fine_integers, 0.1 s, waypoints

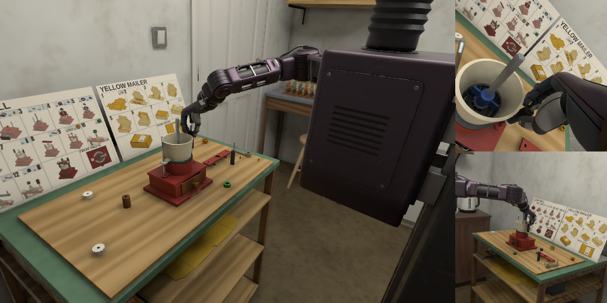R 577 -119 191, 4 -1 -100, 99 10 4, 15, tips 12 24 104, 20 51 106, 5 52 106, -8 34 50, -18 35 43. Base. Camera -35 441 523, 57 -70 -43, -76 -65 5
57748,-11885,19148,20893,22985,387,1501,1182,2395,10442,2044,5073,10550,491,5238,10553,-832,3367,5016,-1821,3492,4320,0,0,0

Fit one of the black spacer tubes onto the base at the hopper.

57772,-11916,19186,20991,23101,369,2731,1234,1858,10447,2052,5956,10558,490,5924,10560,-832,3366,5323,-1821,3443,4517,8,73,-7
